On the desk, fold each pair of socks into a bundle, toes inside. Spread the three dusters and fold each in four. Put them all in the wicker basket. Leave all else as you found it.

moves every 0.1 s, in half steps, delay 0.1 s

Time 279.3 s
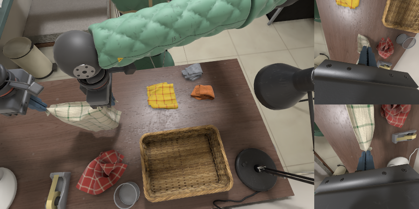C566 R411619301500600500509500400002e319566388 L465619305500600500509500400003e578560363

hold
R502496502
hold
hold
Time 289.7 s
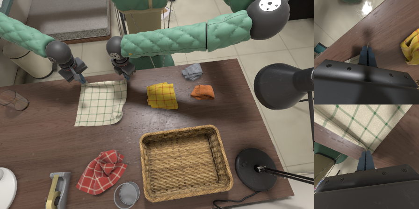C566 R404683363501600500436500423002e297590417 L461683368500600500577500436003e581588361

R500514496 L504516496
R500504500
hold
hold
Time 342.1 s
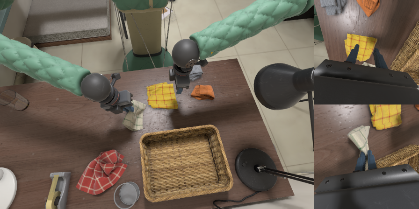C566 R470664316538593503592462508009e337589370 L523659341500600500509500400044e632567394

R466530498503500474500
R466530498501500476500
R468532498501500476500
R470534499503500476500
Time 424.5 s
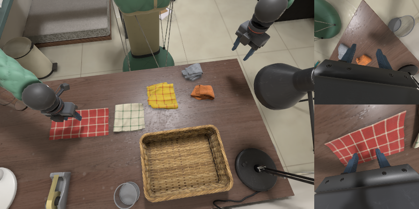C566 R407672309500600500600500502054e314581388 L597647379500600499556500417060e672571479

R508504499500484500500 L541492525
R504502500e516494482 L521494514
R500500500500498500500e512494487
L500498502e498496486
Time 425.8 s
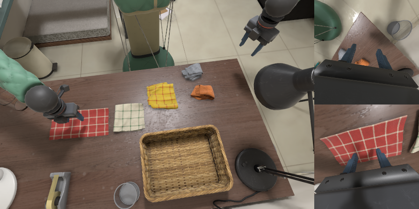C566 R408673308500600500600500509054e316579386 L602646382500600500557500418060e673572486

R500498502
hold
R500502502
R500508504
R498518504
R498524504
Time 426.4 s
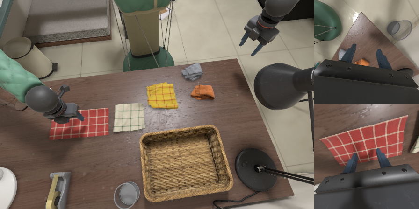C566 R408675309500600500600500509054e316580386 L602646382500600500557500418060e673572486

R498530504
R498532502
R498534502
R500530502
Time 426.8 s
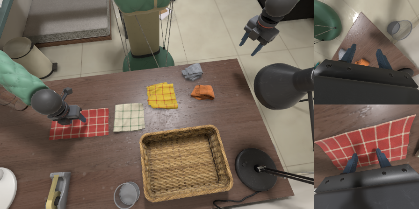C566 R408682309500600500600500509054e317582385 L602646382500600500557500418060e673572486

R500528502
R500520502
R500512502
hold
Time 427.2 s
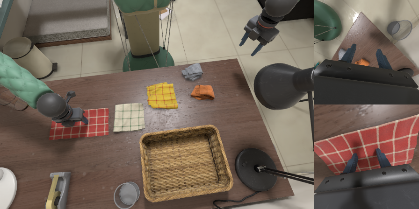C566 R408688309500600500600500509054e317584384 L602646382500600500557500418060e673572486

R500500502500500500497
R500500502500500500496
R500500502500500500509
hold
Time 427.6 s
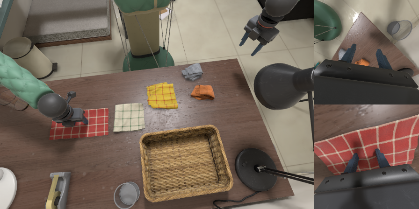C566 R408688309500600500600500509051e317584384 L602646382500600500557500418060e673572486

hold
R500500502500500500494
hold
hold
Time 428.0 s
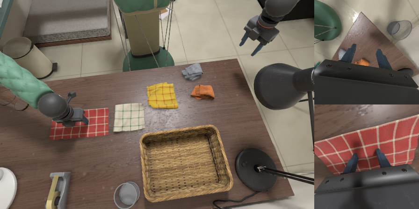C566 R408688309500600500600500509049e318584384 L602646382500600500557500418060e673572486

hold
R500500502500500500494
hold
hold
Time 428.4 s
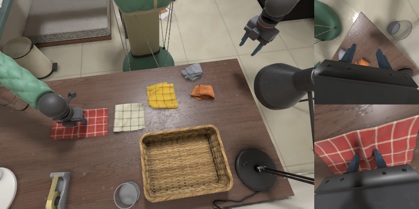C566 R408688309500600500600500508042e318584384 L602646382500600500557500418060e673572486

hold
R500500502500500500494
hold
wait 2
R500500502500500500494
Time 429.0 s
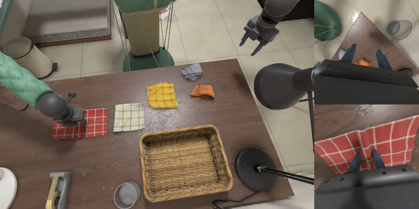C566 R408688309500600500600500508036e318584384 L602646382500600500557500418060e673572486

hold
hold
hold
R500500502500500500493
hold
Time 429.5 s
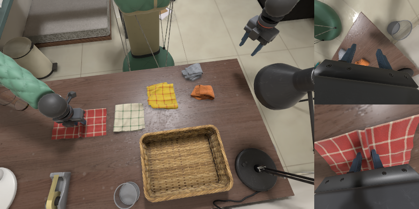C566 R408688309500600500600500508023e318584384 L602646382500600500557500418060e673572486

hold
hold
R500500502500498500495
hold
R498500504500500500500
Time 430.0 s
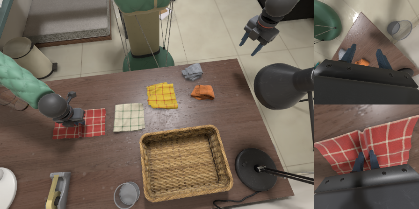C566 R408688309500600500600500509018e318584384 L602646382500600500557500418060e673572486

hold
R500500502500500500493
R500500502
hold
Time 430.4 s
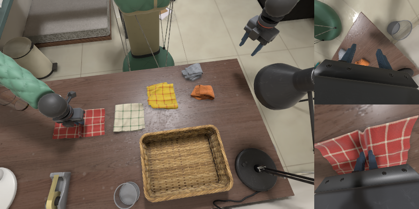C566 R408688309500600500600500509012e318584384 L602646382500600500557500418060e673572486

hold
R500500502500500500496
hold
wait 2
R498500502500500500495
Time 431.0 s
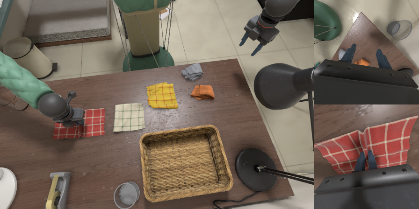C566 R408688309500600500600500509011e318584384 L602646382500600500557500418060e673572486

hold
R498500502500500500495
R500500502500500500495
hold
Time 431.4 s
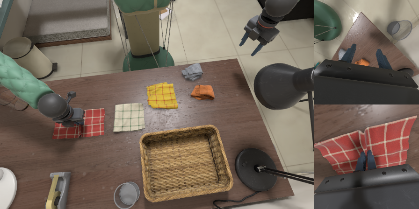C566 R408688309500600500600500509003e318584384 L602646382500600500557500418060e673572486

hold
R498492502
R498482502500500500490
R500472502
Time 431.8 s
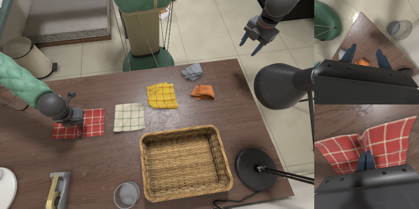C566 R408687309500600500600500509003e317584384 L602646382500600500557500418060e673572486

R500464504
R500458502
R500454500
R502456502
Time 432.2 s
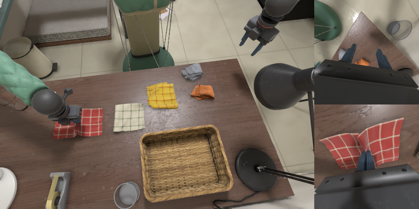C566 R408679309500600500600500509003e316582386 L602646382500600500557500418060e673572486

R502456502e504484496
R502458500
R502462500
R502466500
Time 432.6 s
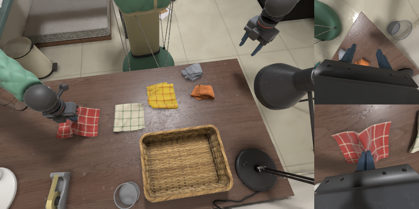C566 R408670309500600500600500509003e315579387 L602646382500600500557500418060e673573486

R500476500
R500486500
hold
hold
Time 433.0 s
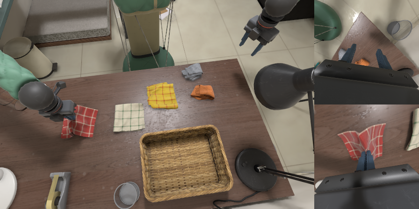C566 R408667309500600500600500509003e315579388 L602646382500600500557500418060e673573486

hold
R500482500
R502468500
R506456497
R509452493
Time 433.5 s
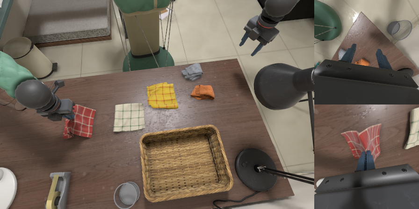C566 R409662308500600500600500509003e315577388 L602646382500600500557500418060e673573486

R516452484500502500500
R521454476500504500500e528478469
R530456467500506500500e537474460
R535458462498506500500
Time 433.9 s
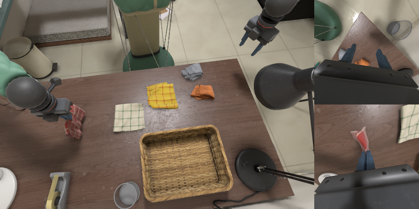C566 R413653303500600500600500506003e319573384 L602646382500600500557500418060e673572486

R539464458498506500500
R543472459500506500500
R542484463500506500500
R542492467
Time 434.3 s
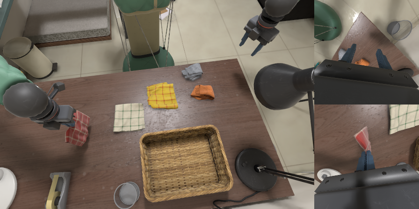C566 R422648294500600500600500502003e327570375 L602646382500600500557500418060e673573486

R544496471498504500500
R546498471e554492454
R548498471500504500500e556492454
R550496471e558496454
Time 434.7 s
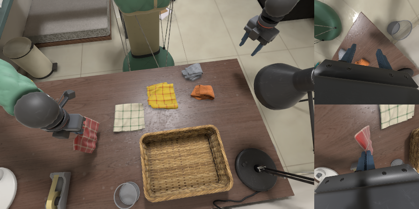C566 R432647287500600500600500500003e336568367 L602646382500600500557500418060e673572486

R551498474500504500500e557502456
R553498474e561498457
R557500474498504500500
R557500476
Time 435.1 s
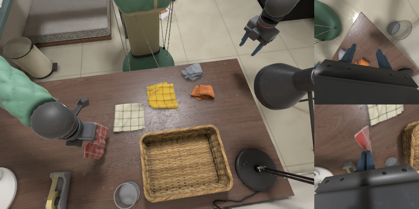C566 R444648281500600500600500497003e347567360 L603646382500600500557500418060e673573486

R557500480
R550500482500502500500
R544500485500504500500
R533500490
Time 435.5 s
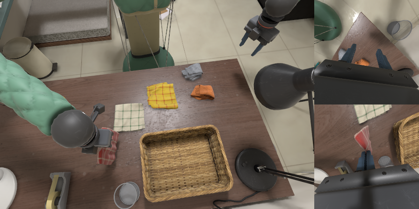C566 R455648277500600500600500495003e357568354 L603646382500600500557500418060e673573486

R519498496
hold
hold
R496498502
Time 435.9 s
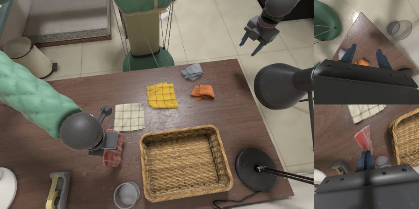C566 R458648276500600500600500495003e359568352 L603646382500600500557500418060e673573486

hold
hold
hold
R496498500
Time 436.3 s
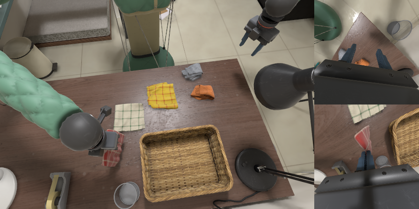C566 R458649276500600500600500495003e359568352 L603646382500600500557500418060e673573486

hold
hold
hold
hold
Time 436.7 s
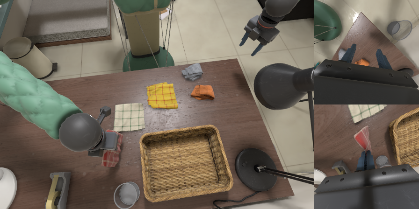C566 R457649276500600500600500495003e359568352 L603646382500600500557500418060e673573486

hold
hold
hold
hold
